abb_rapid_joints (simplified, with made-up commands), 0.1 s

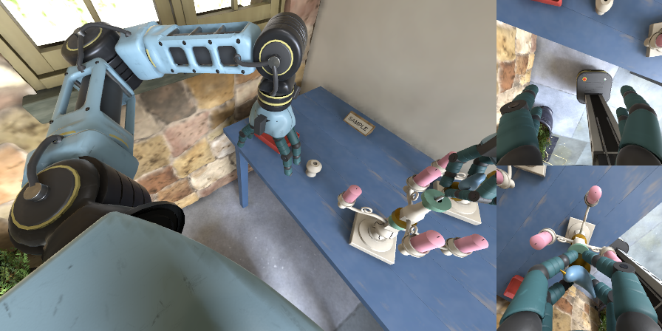R joints 109 39 -95 94 105 -96 -152, 487 -156 1110, 0 1 -100, -89 -45 0, 5, tips 19 -9 131, 19 12 130, -19 10 130, -19 -11 131. L joints 101 59 -85 127 -77 98 -21, 367 187 1080, 0 0 -100, 0 -100 0, 112, tips 19 66 131, 19 -66 131, -19 -66 131, -19 66 131. Torso joints 730. Base. Camera 112 46 1420, 46 36 -81, 61 -79 0
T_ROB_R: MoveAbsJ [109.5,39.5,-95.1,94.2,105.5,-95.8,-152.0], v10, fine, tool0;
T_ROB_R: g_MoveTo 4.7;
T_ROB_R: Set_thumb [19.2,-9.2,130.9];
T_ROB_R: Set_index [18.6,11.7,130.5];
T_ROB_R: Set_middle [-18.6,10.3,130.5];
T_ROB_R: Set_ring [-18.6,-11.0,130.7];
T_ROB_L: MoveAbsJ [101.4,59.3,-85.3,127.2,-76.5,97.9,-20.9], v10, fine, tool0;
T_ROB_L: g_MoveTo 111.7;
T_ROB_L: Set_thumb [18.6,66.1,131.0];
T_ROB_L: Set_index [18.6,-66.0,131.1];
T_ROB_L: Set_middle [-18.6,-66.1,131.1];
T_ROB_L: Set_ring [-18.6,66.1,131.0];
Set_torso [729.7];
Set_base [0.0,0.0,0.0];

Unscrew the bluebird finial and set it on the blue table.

T_ROB_R: MoveAbsJ [110.0,44.7,-95.0,93.4,104.8,-97.9,-152.7], v300, fine, tool0;
T_ROB_R: g_MoveTo 0.0;
T_ROB_R: Set_thumb [18.3,-4.6,129.7];
T_ROB_R: Set_index [18.6,6.0,128.5];
T_ROB_R: Set_middle [-18.6,3.6,128.6];
T_ROB_R: Set_ring [-18.6,-5.2,128.7];
T_ROB_L: MoveAbsJ [101.4,59.2,-85.3,127.2,-76.5,97.9,-20.8], v10, fine, tool0;
Set_base [0.0,-0.1,0.0];
